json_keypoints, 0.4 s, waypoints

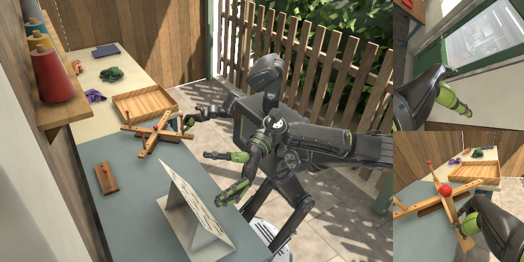R 175 -538 104, 69 5 -72, 8 -100 1, 5, tips 16 32 124, 16 58 126, 6 46 63, -10 43 56, -22 42 51. L 484 334 649, 97 -26 -2, -24 -91 33, 96, tips 15 12 123, 21 -106 124, 4 -106 125, -13 -107 122, -28 -104 102. Base. Camera 736 747 1151, -36 -71 -60, -88 47 -2
{"right": {"points": [91.6, -544.1, 189.9, 173.8, -526.0, 103.6, 175.7, -550.7, 103.7], "thumb": [16.0, 32.0, 124.2], "index": [16.4, 58.0, 126.1], "middle": [6.4, 45.6, 62.7], "ring": [-9.9, 42.9, 56.1], "little": [-21.8, 41.8, 50.6]}, "left": {"points": [368.4, 365.3, 651.5, 470.2, 280.9, 667.9, 498.2, 387.0, 630.2], "thumb": [15.0, 12.0, 123.1], "index": [21.1, -105.7, 124.2], "middle": [4.0, -106.2, 125.3], "ring": [-12.6, -106.9, 121.5], "little": [-28.2, -104.4, 102.2]}, "base": [0.0, 0.0, 0.000]}

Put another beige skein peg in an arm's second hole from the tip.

{"right": {"points": [89.0, -543.2, 186.4, 171.5, -527.4, 100.1, 173.0, -547.4, 100.2], "thumb": [18.2, 46.9, 119.4], "index": [18.9, 43.3, 119.9], "middle": [6.3, 44.8, 63.4], "ring": [-10.0, 43.1, 56.0], "little": [-21.4, 41.9, 50.5]}, "left": {"points": [369.1, 365.5, 651.3, 471.0, 281.1, 667.6, 498.9, 387.2, 629.9]}, "base": [0.0, -0.5, 0.000]}
